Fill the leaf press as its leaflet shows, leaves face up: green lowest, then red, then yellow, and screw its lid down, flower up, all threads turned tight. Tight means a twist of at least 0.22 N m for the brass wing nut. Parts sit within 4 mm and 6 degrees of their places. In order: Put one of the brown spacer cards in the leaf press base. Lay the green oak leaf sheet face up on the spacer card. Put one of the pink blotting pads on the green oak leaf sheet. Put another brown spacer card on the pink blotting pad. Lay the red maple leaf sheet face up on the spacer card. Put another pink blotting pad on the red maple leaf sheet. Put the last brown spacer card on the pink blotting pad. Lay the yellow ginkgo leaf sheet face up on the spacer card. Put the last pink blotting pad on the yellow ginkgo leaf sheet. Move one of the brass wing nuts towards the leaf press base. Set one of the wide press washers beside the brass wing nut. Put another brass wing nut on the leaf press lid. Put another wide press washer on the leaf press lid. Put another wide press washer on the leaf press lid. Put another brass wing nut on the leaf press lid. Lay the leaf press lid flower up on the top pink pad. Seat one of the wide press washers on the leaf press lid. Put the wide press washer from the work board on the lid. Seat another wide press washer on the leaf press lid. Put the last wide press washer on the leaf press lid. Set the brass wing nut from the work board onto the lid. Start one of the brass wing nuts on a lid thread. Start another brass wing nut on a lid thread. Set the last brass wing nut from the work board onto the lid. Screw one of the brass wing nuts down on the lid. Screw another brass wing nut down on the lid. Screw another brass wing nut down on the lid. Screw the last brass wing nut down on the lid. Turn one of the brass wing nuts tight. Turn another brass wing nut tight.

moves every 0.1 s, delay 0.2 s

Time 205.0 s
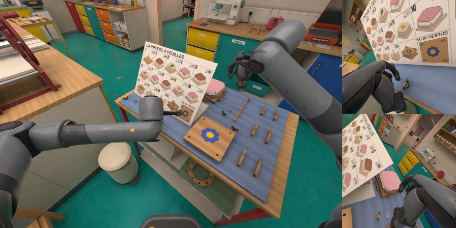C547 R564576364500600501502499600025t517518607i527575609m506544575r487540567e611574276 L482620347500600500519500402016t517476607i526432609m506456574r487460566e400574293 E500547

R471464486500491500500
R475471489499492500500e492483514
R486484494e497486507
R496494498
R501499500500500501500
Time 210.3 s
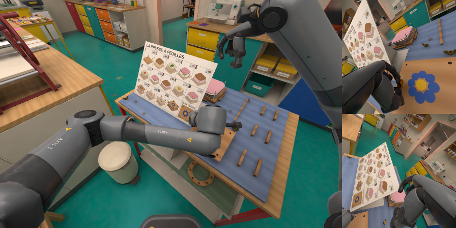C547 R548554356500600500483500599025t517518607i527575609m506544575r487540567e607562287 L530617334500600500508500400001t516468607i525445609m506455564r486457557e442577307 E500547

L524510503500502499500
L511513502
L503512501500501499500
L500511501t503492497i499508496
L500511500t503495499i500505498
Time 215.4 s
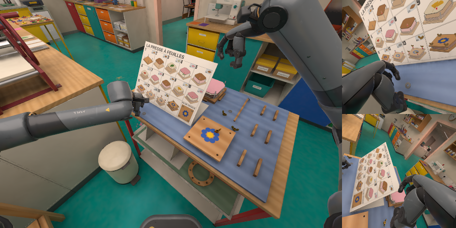C547 R548554356500600500483500598025t517518607i527575609m506544575r487540567e607562287 L457620367500600500501500400017t518477608i526430609m506456575r487460567e387563284 E500547

L503508505
L505516508
L504519507
L502517504e504505503
L501515501
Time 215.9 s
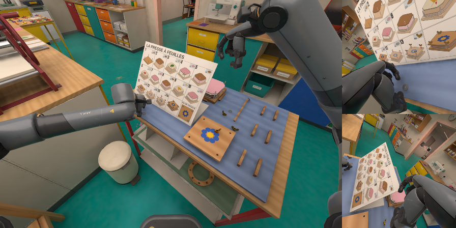C547 R548554356500600500483500598025t517518607i527575609m506544575r487540567e607562287 L458625369500600500501500400017t518477608i526430609m506456575r487460567e389565285 E500547

L500511500501500500500
L500507499
hold
L500505500
hold
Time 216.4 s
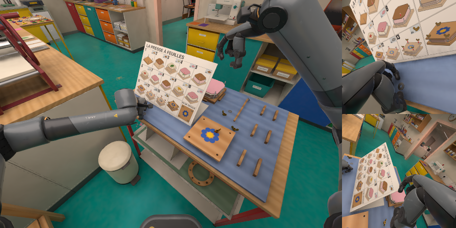C547 R548554356500600500483500598025t517518607i527575609m506544575r487540567e607562287 L458630370500600501501501400017t517477607i526430609m506456575r487460567e391568287 E500547

Lt500498500i500503500
L500503500t500495500i500505500
L500502499
Li500505500
Li500505500
hold
Lt500497500i500505500
Li500505500
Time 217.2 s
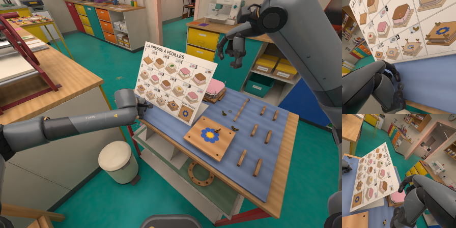C547 R548554356500600500483500598025t517518607i527575609m506544575r487540567e607562287 L459630370500600500501500400011t517473607i525436609m506456575r487460567e391568286 E500547

Lt500497500
Lt500496500i500505500
Lt500500501i500501500
Lt500498499i500503498m500500499r500500499
Lt501494497i500506496m500500497r500500497
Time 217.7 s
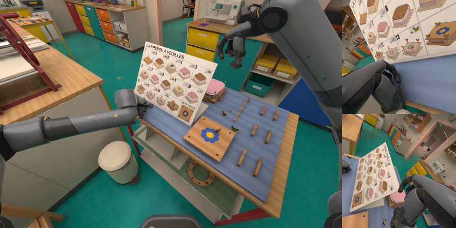C547 R548554356500600500483500598025t517518607i527575609m506544575r487540567e607562287 L459630370500600500501500400005t517471607i525442609m506456575r487460567e391568286 E500547

L500501500t501492497i499508495
L500498500m500500497r500500497
L500494500t501491497i499510495m500500497r500500497
L500488500t501490496m500500497r500500497
L502485499m500500497r500500497
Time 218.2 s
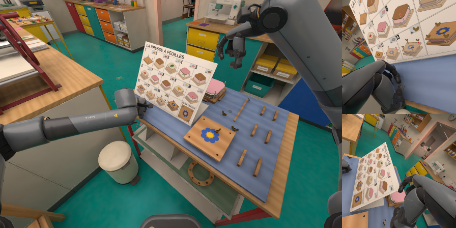C547 R548554356500600500483500598025t517518607i527575609m506544575r487540567e607562287 L459630370500600500501500400005t517470607i525442609m506456572r487460563e391568286 E500547

L510484493
L521484486m500500497r500499497
L533488479
L541493474m500500497r500499498e514504513
L544496471e517506515
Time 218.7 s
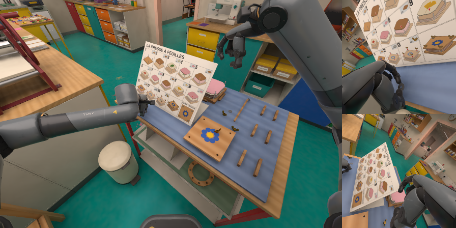C547 R548554356500600500483500598025t517518607i527575609m506544575r487540567e607562287 L463622367500600500501500400005t517471608i525442609m506456567r487459559e391566287 E500547

L544496471e522508517
L544496471m500499498r500499499e525511517
L544496471e528508518
L544496471
L544496472
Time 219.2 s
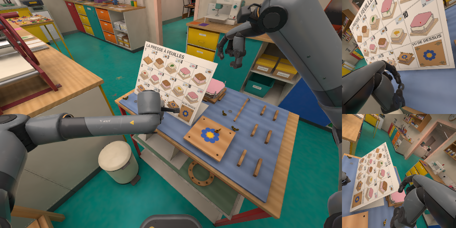C547 R548554356500600500483500598025t517518607i527575609m506544575r487540567e607562287 L487619352500600500501500400005t517471608i525442609m506456564r487458557e401570295 E500547

L544496472
L543497472
L544496471e543505513
L544496471e544502511
L543496472e545504507
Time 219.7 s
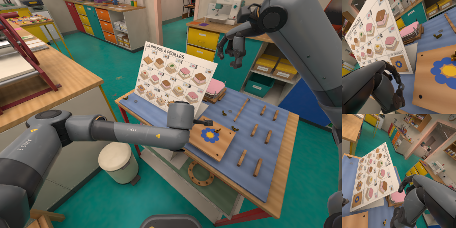C547 R548554356500600500483500598025t517518607i527575609m506544575r487540567e607562287 L511618336500600500501500400005t517471608i525442609m506455563r486458556e421574304 E500547

L540498474e542503504
L530505481
L519511487
L508513494500500499500
L502512498
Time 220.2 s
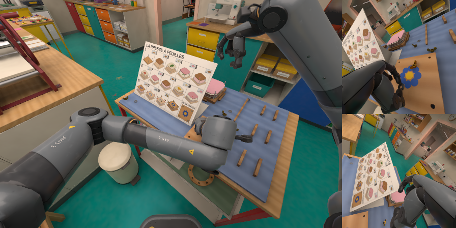C547 R548554356500600500483500598025t517518607i527575609m506544575r487540567e606562287 L532617323499600500501500400005t517471608i525442609m506455563r486458556e443576307 E500547

L500512500
L500511500
L500507500
hold
hold
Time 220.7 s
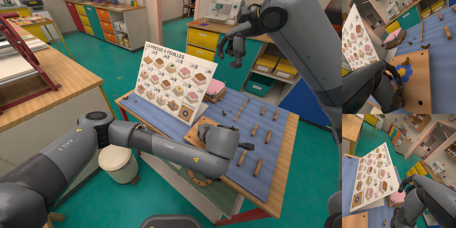C547 R548554356500600500483500598025t517518607i527575609m506544575r487540567e607562287 L535624321500600500501500400005t517470607i525442609m506455563r486458556e445579306 E500547

hold
Lt501495498i500505498
Lt500499500i500501500
Lt500501500i500499500
Lt500502500i500498500
Lt500503500i500497500
Lt500504501i500496501
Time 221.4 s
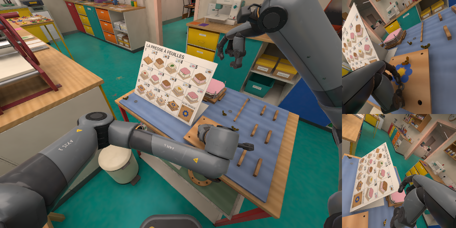C547 R548554356500600500483500598025t517518607i527575609m506544575r487540567e607562287 L535624321500600501501501400005t517470607i525442609m506455563r486458556e445579306 E500547

Lt500510502i501487501m500501504r500501504
Lt500511503i501486501m500502507r500502506
Lt500510501i501487500m500501508r500502507
Lt501507501i501492500m500500507r500501506
Lt501501500i500499500m500500505r500500505
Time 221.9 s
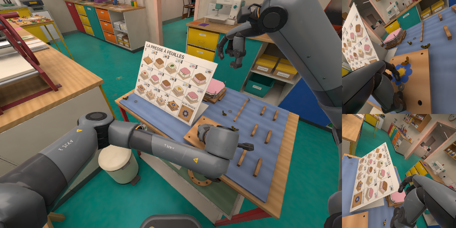C547 R548554356500600500483500598025t517518607i527575609m506544575r487540567e607562287 L535624321500600501501501400017t517478607i526431609m506456567r487459560e445579306 E500547

Lt500495500i499507499m500500502r500500501
L500500500t500491499i499511498m500500497r500500497
L501496502t501490498i499511497r500500497
L502489503m500500497r500500497
L502483502t500503501i501495502m500500504r500500503
